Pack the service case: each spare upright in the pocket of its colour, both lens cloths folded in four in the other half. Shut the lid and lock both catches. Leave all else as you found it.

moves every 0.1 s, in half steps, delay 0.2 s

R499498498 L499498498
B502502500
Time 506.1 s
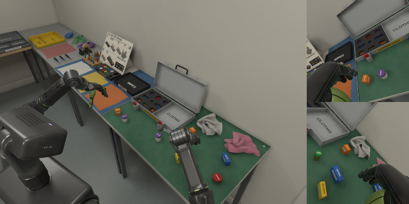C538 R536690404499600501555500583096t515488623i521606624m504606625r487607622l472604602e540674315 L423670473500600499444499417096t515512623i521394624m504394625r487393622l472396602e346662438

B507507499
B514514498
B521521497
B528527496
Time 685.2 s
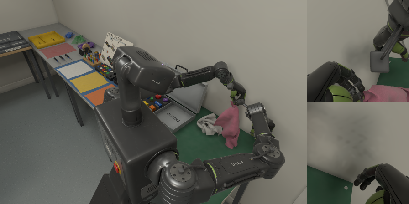C538 R634695435500600500590500544055t515512624i524582626m506582625r490540566l479539560e590638349 L608670462500600500400500498000t517451622i523438624m504448624r490457556l478458551e512646472

hold
hold
hold
hold
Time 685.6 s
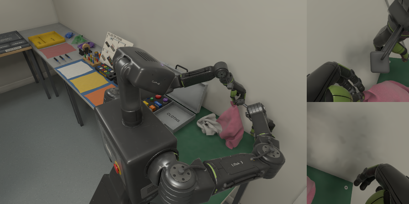C538 R634695435500600500590500544055t515512624i524582626m506582625r490540566l479539560e590638349 L608669461500600500400500498000t517451622i523438624m504448624r490457556l478458551e513646472

R498496499
hold
hold
hold
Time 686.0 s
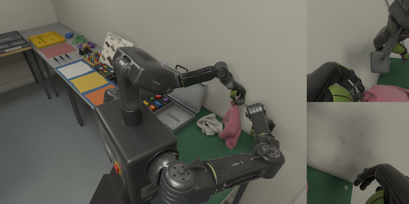C538 R634695435500600500590500544055t515512624i524582626m506582625r490540566l479539560e590638349 L608669462500600500400500498000t517451622i523438624m504448624r490457556l478458551e513646472

hold
hold
hold
hold
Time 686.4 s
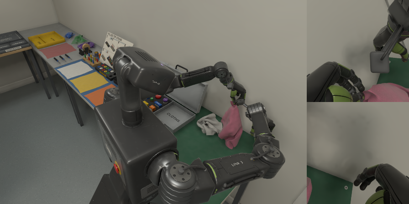C538 R634695435500600500590500544055t515512624i524582626m506582625r490540566l479539560e590638349 L608669462500600500400500498000t517451622i523438624m504448624r490457556l478458551e513646472

hold
hold
hold
hold
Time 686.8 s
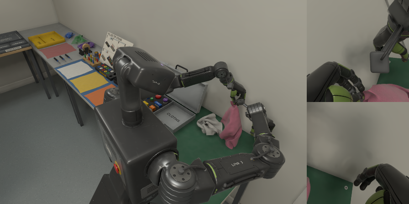C538 R634695435500600500590500544055t515512624i524582626m506582625r490540566l479539560e590638349 L608669462500600500400500498000t517451622i523438624m504448624r490457556l478458551e513646472

hold
hold
hold
hold
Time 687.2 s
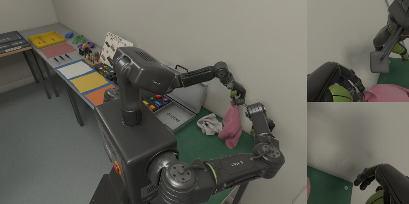C538 R634695435500600500590500544055t515512624i524582626m506582625r490540566l479539560e590638349 L608669461500600500400500498000t517451622i523438624m504448624r490457556l478458551e513646472

hold
hold
hold
hold
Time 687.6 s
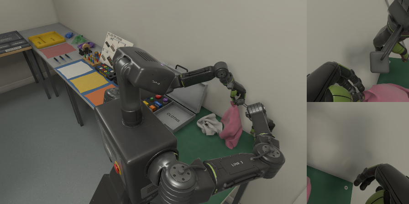C538 R634695435500600500590500544055t515512624i524582626m506582625r490540566l479539560e590638349 L608669462500600500400500498000t517451622i523438624m504448624r490457556l478458551e513646472

hold
hold
hold
hold
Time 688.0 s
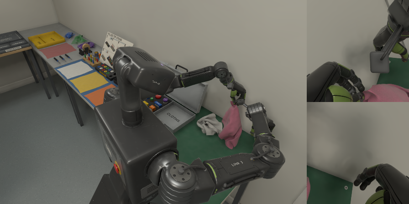C538 R634695435500600500590500544055t515512624i524582626m506582625r490540566l479539560e590638349 L608669462500600500400500498000t517451622i523438624m504448624r490457556l478458551e513646472

hold
hold
hold
hold
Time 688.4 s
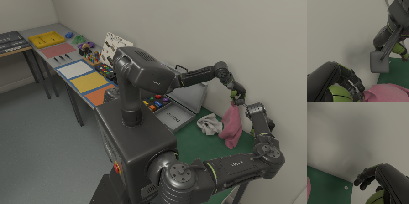C538 R634695435500600500590500544055t515512624i524582626m506582625r490540566l479539560e590638349 L608669462500600500400500498000t517451622i523438624m504448624r490457556l478458551e513646472

hold
hold
hold
hold
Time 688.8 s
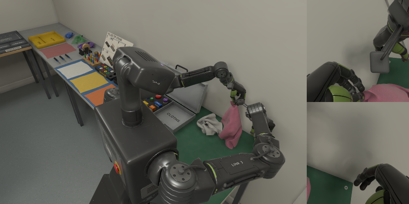C538 R634695435500600500590500544055t515512624i524582626m506582625r490540566l479539560e590638349 L608669462500600500400500498000t517451622i523438624m504448624r490457556l478458551e513646472

hold
hold
hold
hold
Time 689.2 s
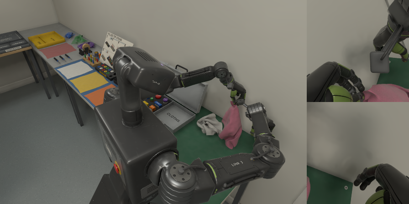C538 R634695435500600500590500544055t515512624i524582626m506582625r490540566l479539560e590638349 L608669462500600500400500498000t517451622i523438624m504448624r490457556l478458551e513646472

hold
hold
R494490487503498503500 L495484495500498500500
R491484474508496506500 L491468490500496500500
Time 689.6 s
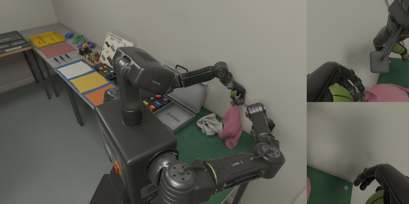C538 R634695435500600500590500544055t515512624i524582626m506582625r490540566l479539560e590638349 L608669462500600500400500498000t517451622i523438624m504448624r490457556l478458551e513646472

R488476458515496508500 L487452485502494499500
R486472448518494512500 L484442481500492500500
R484466442520492513500 L484436480500492500500
R482466443521492515500 L481436478500492500500
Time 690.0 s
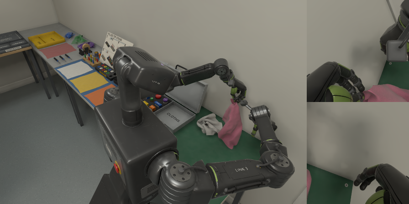C538 R632691429495600507588501547055t515512624i524582626m506582625r490540566l479539560e592638341 L607663460500600500400500495000t517451622i523438624m504448624r490457556l478458551e513644473

R479470446521492515500 L477440475500494500500
R475474449521492515500 L470446473501494502500
R466480453521492515500 L460458469
R455486456521492515500 L452466463
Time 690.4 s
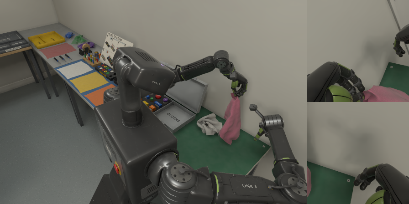C538 R628685418484596522585502552055t515512624i524582626m506582625r490540566l479539560e594638321 L603650455500600500401500489000t517451622i523438624m504448624r490457556l478458551e514638473

R448492461520492513500 L448472462
R446494461520492513500 L446472461e492492508
R446496463521492515500 L446472463e492490508
R446496463521490515500 L448472462e495490505
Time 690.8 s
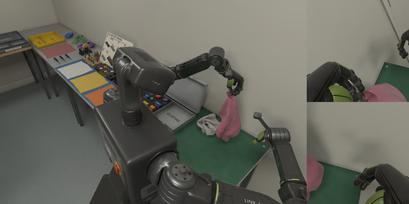C538 R619682409473590535582502557055t515512624i524582626m506582625r490540566l479539560e592640305 L593643447500600501401500488000t517451622i523438624m504448624r490457556l478458551e513636475

R444496464521490515500 L448474461e495488505
R447496465521492515500 L448474461e491470511
R452496470518494514500 L453476465e484458517
R458498474515494510500 L460480474e484462517
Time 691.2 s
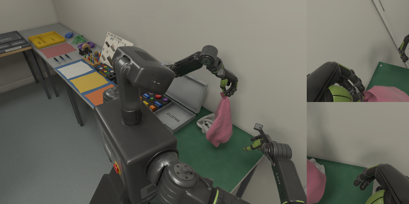C538 R607681401461580546578501563055t515512624i524582626m506582625r490540566l479539560e587642290 L582637438500600501401500488000t517451622i523438624m504448624r490457556l478458551e511634476

R468496482510494508500 L467484480e490474509
R475498486508496506500 L477488486e493484506
L488490493e495484504
Le497496503
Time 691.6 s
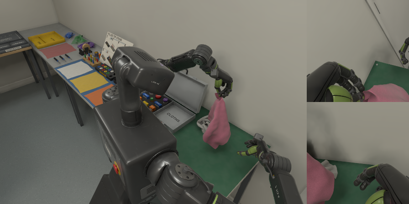C538 R600680396454572552575500566055t515512624i524582626m506582625r490540566l479539560e582642281 L575634433500600501401500488000t517451622i523438624m504448624r490457556l478458551e508627479

R496498501
hold
hold
L496498501499500498500
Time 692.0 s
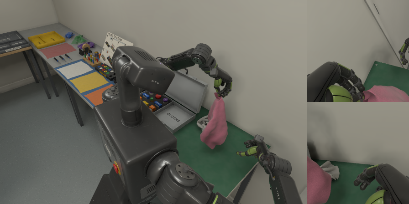C538 R599680395453571553575500566055t515512624i524582626m506582625r490540566l479539560e581642280 L574633432499600501401499488000t517451622i523438624m504448624r490457556l478458551e507624480

R496498499
R494498502
hold
R496498501
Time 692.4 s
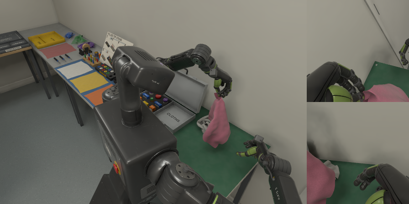C538 R599680395453571553575500566055t515512624i524582626m506582625r490540566l479539560e581642280 L574633432500600501401500488000t517451622i523438624m504448624r490457556l478458551e507625480

hold
hold
hold
hold
